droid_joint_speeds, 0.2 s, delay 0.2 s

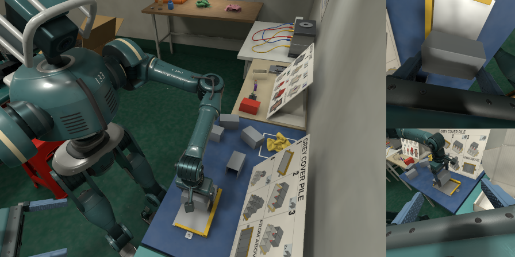R joints -32 51 47 137 -64 63 -41, 328 -252 335, 49 80 -35, 86 -52 1, 110. L joints 80 20 -98 90 -100 91 -3, 443 89 111, -6 21 -98, -96 -27 0, 94. Torso joints 436. Base. Camera 700 -232 826, -45 56 -70, 80 60 -4

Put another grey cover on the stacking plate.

[0.00, 0.00, 0.00, 0.00, 0.00, 0.00, -0.01, 0.00, -0.12, -0.04, -0.07, -0.14, -0.10, -0.13, -0.06, 0.22, 0.000, 0.000, 0.000, 0.00]
